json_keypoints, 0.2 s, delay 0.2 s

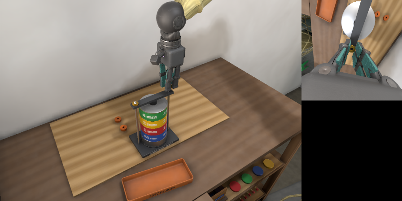R 618 -292 274, 0 0 -100, 65 -76 0, 17. Base. Camera 552 348 748, 16 -74 -65, -98 -18 -3
{"arm": {"points": [618.3, -291.8, 393.6, 606.5, -278.0, 273.5, 630.3, -305.9, 273.6]}, "base": [0.0, 0.0, 0.000]}

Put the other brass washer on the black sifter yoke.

{"arm": {"points": [618.6, -291.7, 388.9, 609.6, -281.0, 268.9, 628.3, -302.9, 269.0]}, "base": [0.1, 0.0, 0.000]}
